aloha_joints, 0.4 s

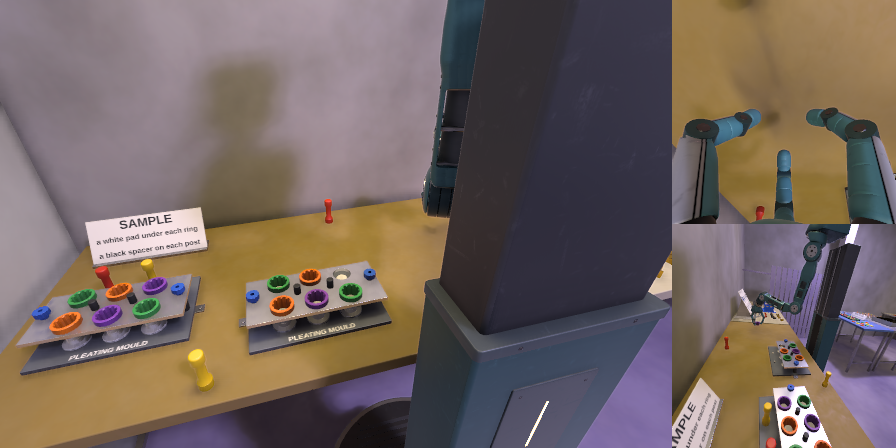R joints 29 2 104 -12 -68 -161, 397 -199 83, 0 1 -100, -68 73 1, 61, tips 0 -39 152, 33 19 152, -34 19 152. Torso joints 781. Base. Camera -341 284 511, 85 -18 -49, -23 -97 -3
[0.510, 0.037, 1.808, -0.205, -1.188, -2.816, 0.42, 0.000, -0.039, 0.152, 0.033, 0.019, 0.152, -0.034, 0.019, 0.152, 0.781, 0.000, 0.000, 0.000]

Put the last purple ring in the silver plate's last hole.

[0.757, 0.258, 1.442, -0.224, -1.036, -2.792, 0.42, 0.000, -0.039, 0.152, 0.034, 0.019, 0.152, -0.034, 0.020, 0.152, 0.781, 0.000, 0.000, 0.000]
